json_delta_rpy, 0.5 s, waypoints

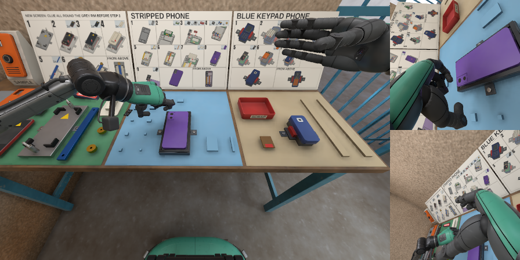R 453 -178 1137, 0 100 -1, 100 0 -10, 96, tips 15 -12 123, 21 106 124, 4 106 125, -13 107 122, -28 104 102. L 531 128 886, 36 6 -93, -34 94 -6, 27, tips 16 -18 107, 16 -76 108, 6 -44 74, -10 -40 66, -21 -39 60. Base. Head 0 38. Camera 174 0 1219, 64 0 -77, 0 -100 0

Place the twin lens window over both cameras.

{"right": {"position": {"x": 0.1, "y": 0.0, "z": -0.3}, "thumb": {"thumb_x": 0.0, "thumb_y": 0.1, "thumb_z": 0.0}}, "left": {"position": {"x": 39.7, "y": 83.8, "z": -7.8}, "rotation": {"roll": -4.9, "pitch": 13.3, "yaw": 34.5}, "grip": 0.29, "thumb": {"thumb_x": 0.0, "thumb_y": 0.3, "thumb_z": 0.0}, "index": {"index_x": -0.1, "index_y": 0.4, "index_z": -0.4}, "middle": {"middle_x": 0.0, "middle_y": 0.0, "middle_z": -0.3}, "ring": {"ring_x": -0.1, "ring_y": -0.1, "ring_z": -0.1}, "little": {"little_x": 0.4, "little_y": 0.6, "little_z": 0.0}}, "base": {"forward": -0.1, "left": 0.0, "turn_left": 0.0}}
